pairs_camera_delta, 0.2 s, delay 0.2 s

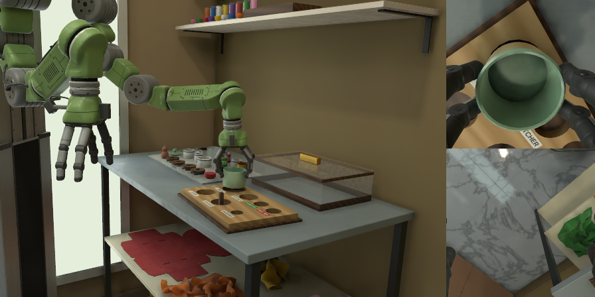R -287 37 904, -3 98 19, 16 -19 97, 126, tips 18 -74 147, 18 74 147, -18 74 147, -18 -74 147. L 39 77 1413, 5 95 30, 99 -1 -14, 64, tips 19 40 147, 18 -40 146, -18 -40 146, -18 39 147. Base. Camera 429, 3 -98 -19

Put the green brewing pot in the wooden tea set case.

R: position x=+0 y=+0 z=+0 rotation rx=+0.0 ry=+0.0 rz=-0.1 | L: position x=-1 y=+4 z=-1 rotation rx=+0.0 ry=+0.1 rz=+0.0 grip=-15 thumb thumb_x=+0 thumb_y=-12 thumb_z=-1 index index_x=+0 index_y=+17 index_z=-3 middle middle_x=+0 middle_y=+17 middle_z=-3 ring ring_x=+0 ring_y=-17 ring_z=-2 | base forward=+0 left=+0 turn_left=+0.0
